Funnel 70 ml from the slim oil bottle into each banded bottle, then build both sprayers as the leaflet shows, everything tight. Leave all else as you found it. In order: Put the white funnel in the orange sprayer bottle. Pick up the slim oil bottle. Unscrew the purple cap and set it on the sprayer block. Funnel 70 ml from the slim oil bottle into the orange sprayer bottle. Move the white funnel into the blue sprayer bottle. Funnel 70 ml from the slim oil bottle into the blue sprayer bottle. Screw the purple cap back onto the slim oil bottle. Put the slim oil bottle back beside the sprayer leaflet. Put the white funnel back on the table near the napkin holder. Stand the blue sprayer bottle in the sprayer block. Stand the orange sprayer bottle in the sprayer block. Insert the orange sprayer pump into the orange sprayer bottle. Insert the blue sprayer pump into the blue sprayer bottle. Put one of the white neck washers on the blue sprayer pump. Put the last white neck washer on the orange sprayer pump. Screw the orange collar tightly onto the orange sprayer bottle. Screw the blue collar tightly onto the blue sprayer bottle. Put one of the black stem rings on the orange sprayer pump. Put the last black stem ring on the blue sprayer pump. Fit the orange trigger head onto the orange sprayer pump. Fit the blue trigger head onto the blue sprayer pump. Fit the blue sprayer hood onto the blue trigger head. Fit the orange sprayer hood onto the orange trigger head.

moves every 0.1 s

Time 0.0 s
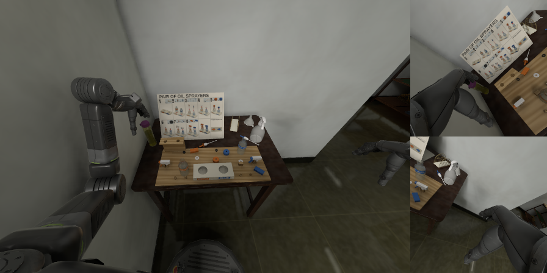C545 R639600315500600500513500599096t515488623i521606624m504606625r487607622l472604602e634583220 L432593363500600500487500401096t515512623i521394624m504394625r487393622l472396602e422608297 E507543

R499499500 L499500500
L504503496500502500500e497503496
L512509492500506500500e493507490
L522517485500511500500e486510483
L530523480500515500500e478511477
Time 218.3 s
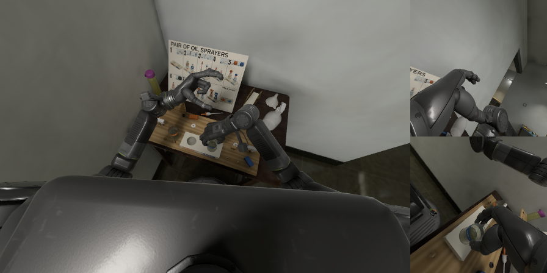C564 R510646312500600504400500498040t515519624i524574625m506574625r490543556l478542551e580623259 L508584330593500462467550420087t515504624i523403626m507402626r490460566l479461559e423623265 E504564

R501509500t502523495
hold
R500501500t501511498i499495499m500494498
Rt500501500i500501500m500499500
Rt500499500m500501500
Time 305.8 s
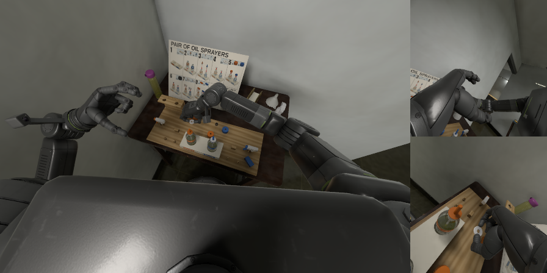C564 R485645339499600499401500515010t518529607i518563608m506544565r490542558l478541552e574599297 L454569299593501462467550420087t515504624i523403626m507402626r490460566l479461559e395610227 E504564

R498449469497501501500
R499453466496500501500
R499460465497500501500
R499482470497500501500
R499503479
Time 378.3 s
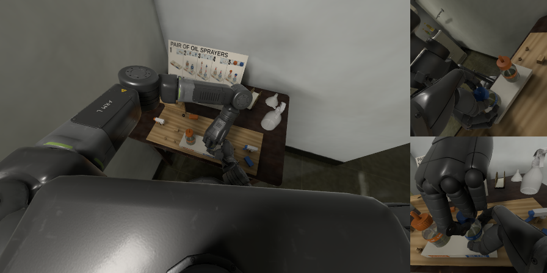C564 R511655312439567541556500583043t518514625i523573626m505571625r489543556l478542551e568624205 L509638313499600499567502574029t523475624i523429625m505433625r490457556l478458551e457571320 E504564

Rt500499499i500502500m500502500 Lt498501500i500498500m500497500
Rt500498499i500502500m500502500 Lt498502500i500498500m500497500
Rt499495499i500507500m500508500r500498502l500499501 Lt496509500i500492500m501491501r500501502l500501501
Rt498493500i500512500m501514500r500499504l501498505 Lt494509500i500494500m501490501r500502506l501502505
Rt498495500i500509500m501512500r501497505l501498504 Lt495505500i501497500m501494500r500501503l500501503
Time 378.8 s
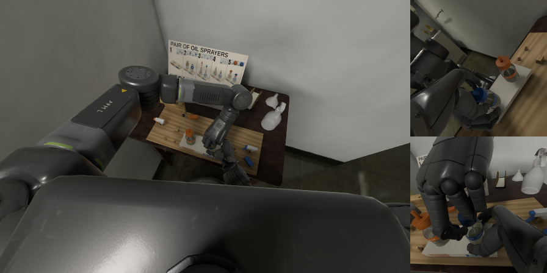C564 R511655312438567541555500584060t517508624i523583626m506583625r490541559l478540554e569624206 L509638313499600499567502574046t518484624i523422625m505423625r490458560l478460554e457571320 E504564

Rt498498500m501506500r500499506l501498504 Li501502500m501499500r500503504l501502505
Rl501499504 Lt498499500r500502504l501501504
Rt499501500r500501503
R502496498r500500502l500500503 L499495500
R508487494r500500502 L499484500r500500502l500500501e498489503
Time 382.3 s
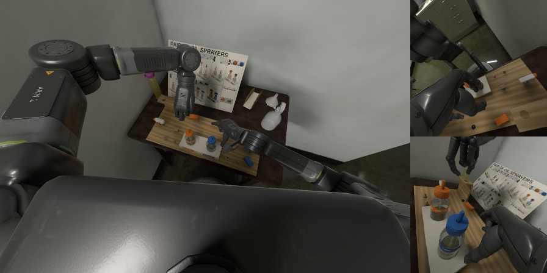C564 R515650327467594513458473587071t515488623i516604624m506544575r490540566l478539559e609608255 L474626343494598521517480597030t515475624i523430625m506430625r490460566l479461559e422555320 E504564

R467508535507472481500 L452517519497496503500
R462508538507471481500 L452519514494503501500e485507494
R461509538507471481500 L454519509492508499500e485506493
R462509539507472481500 L456518506490510497500e488508494
R462509537507472481500 L457518505490510497500e491510495
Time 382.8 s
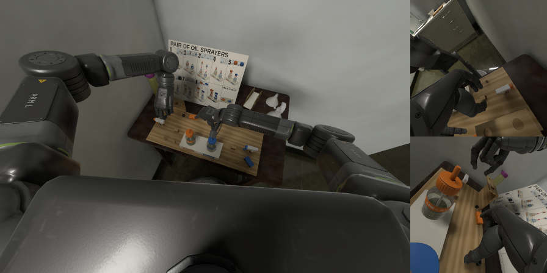C564 R498656346493599514416486553071t515488623i516604624m506544575r490540566l478539559e594596290 L452635348497600509525492597032t515477624i523430625m506430625r490460566l479461559e414559316 E504564

R467507533506475483500 L463516505491509497500e496509497
R474505526505480487500 L470513504493508498500
R486503515504489492500 L483507501496505499500
hold
R501499499 L502498499500500500500
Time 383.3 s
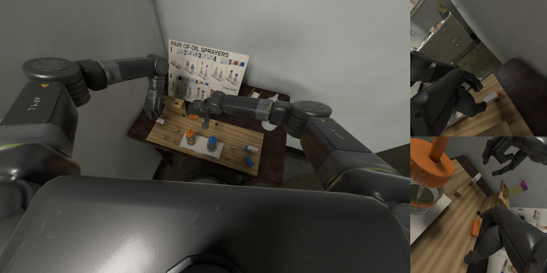C564 R490658355506598520405499532071t515488623i516604624m506544575r490540566l478539559e576586304 L442640349500600500533500594032t515477624i523430625m506430625r490460566l479461559e413562315 E504564

R501498498500500501500
hold
hold
L500499499
hold
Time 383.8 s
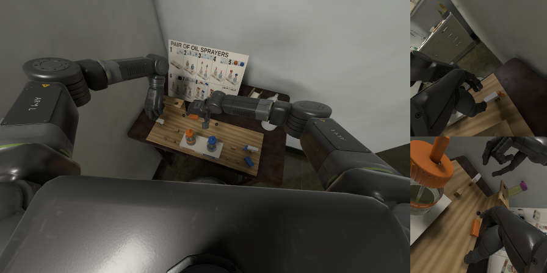C564 R490658355505598520405498532071t515488623i516604624m506544575r490540566l478539559e576587304 L442640349500600500533500594032t515477624i523430625m506430625r490460566l479461559e413562315 E504564

hold
R502498497 L502498498
R502498497 L502498497
hold
hold
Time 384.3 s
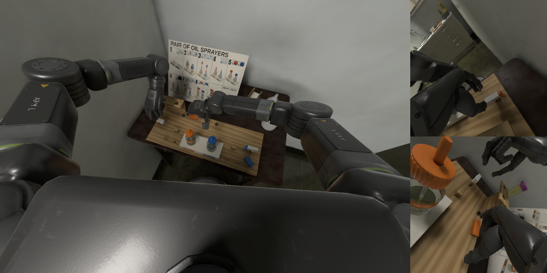C564 R490658355505598520405498532071t515488623i516604624m506544575r490540566l478539559e577587304 L442640349500600500533500594032t515477624i523430625m506430625r490460566l479461559e413562315 E504564

hold
hold
hold
hold
hold
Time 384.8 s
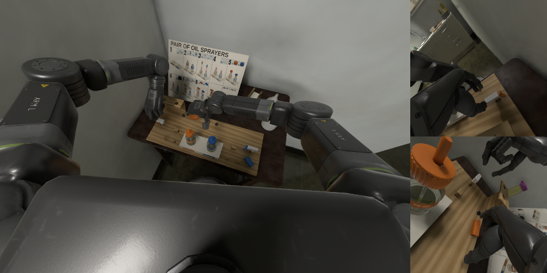C564 R490658355505598520405498532071t515488623i516604624m506544575r490540566l478539559e577587304 L442640349500600500533500594032t515477624i523430625m506430625r490460566l479461559e413562315 E504564

hold
hold
hold
hold
hold
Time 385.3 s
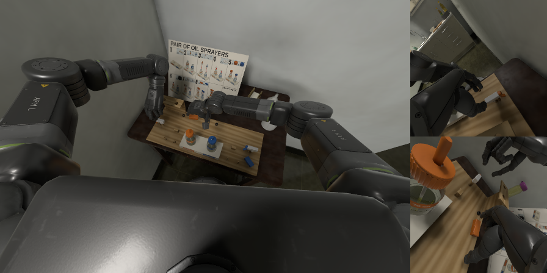C564 R490658355505598520405498532071t515488623i516604624m506544575r490540566l478539559e577587304 L442640349500600500533500594032t515477624i523430625m506430625r490460566l479461559e413562315 E504564

hold
hold
hold
hold
hold
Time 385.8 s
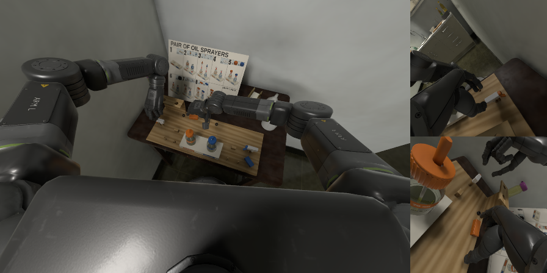C564 R490658355505598520405498532071t515488623i516604624m506544575r490540566l478539559e577587304 L442640349500600500533500594032t515477624i523430625m506430625r490460566l479461559e413562315 E504564

hold
hold
hold
hold
hold
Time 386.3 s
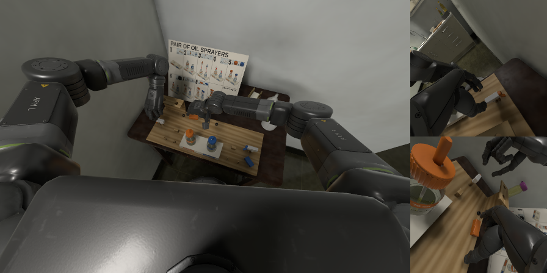C564 R490658355505598520405498532071t515488623i516604624m506544575r490540566l478539559e577587304 L442640349500600500533500594032t515477624i523430625m506430625r490460566l479461559e413562315 E504564

hold
hold
hold
hold
hold
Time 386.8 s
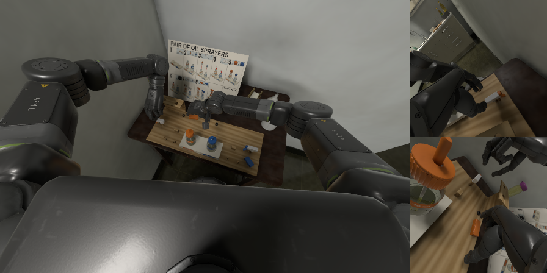C564 R490658355505598520405498532071t515488623i516604624m506544575r490540566l478539559e577587304 L442640349500600500533500594032t515477624i523430625m506430625r490460566l479461559e413562315 E504564

hold
hold
hold
hold
hold
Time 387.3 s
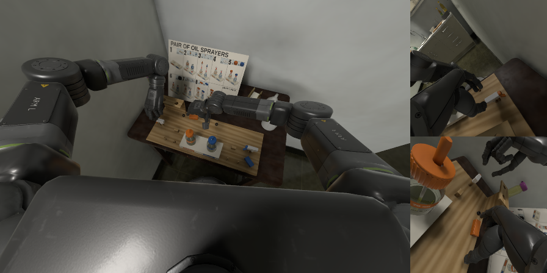C564 R490658355505598520405498532071t515488623i516604624m506544575r490540566l478539559e577587304 L442640349500600500533500594032t515477624i523430625m506430625r490460566l479461559e413562315 E504564

hold
hold
hold
hold
hold
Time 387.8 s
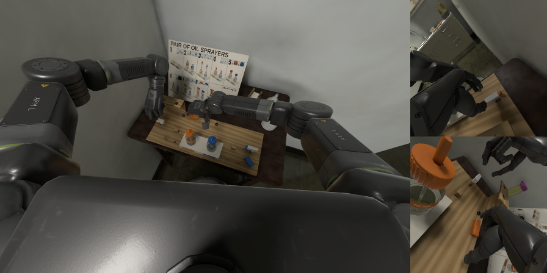C564 R490658355505598520405498532071t515488623i516604624m506544575r490540566l478539559e577587304 L442640349500600500533500594032t515477624i523430625m506430625r490460566l479461559e413562315 E504564

hold
hold
hold
hold
hold
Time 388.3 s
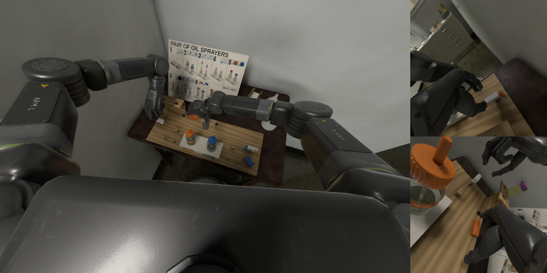C564 R490658355505598520405498532071t515488623i516604624m506544575r490540566l478539559e577587304 L442640349500600500533500594032t515477624i523430625m506430625r490460566l479461559e413562315 E504564

hold
hold
hold
hold
hold
